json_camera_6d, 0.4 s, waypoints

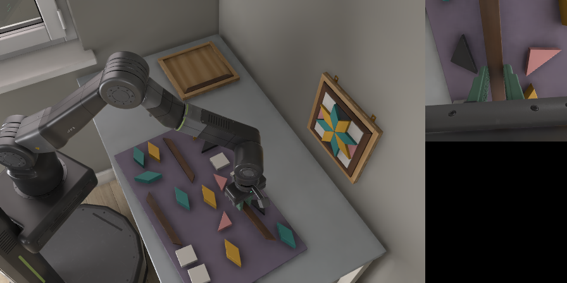R 93 186 1247, 0 60 80, -83 45 -34, 20. Base. Camera 1169, 0 -60 -80
{"arm": {"position": [0.093, 0.186, 1.247], "rotation": [0.562, 0.660, -0.497, -0.827, 0.452, -0.335], "gripper": 0.020}, "base": [0.000, 0.000, 0.000]}

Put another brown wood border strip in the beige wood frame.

{"arm": {"position": [0.042, 0.065, 1.327], "rotation": [0.783, 0.496, -0.376, -0.623, 0.635, -0.457], "gripper": 0.000}, "base": [0.000, 0.000, 0.000]}
